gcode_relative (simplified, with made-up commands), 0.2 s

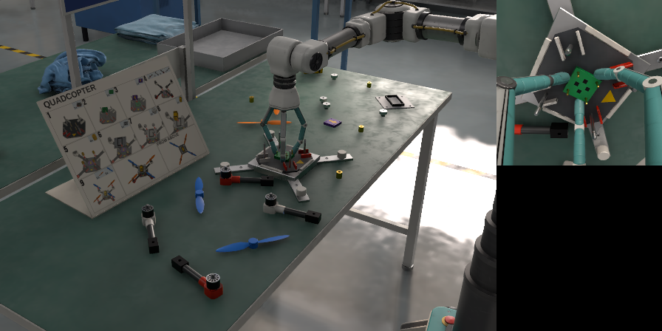R 610 -43 37, -1 0 -100, -99 17 1, 42, tips 0 -22 198, 26 15 199, -25 15 199. Base. Camera 94 1335 817, 36 -80 -49, -91 -41 0

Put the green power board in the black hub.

G91 G1 X0.0 Y0.0 Z0.0 A0.0 B0.0 C0.0 S43.9
M100 (thumb) 0.0 -1.6 0.0
M100 (index) 1.5 1.3 -0.2
M100 (middle) -1.8 1.3 -0.2
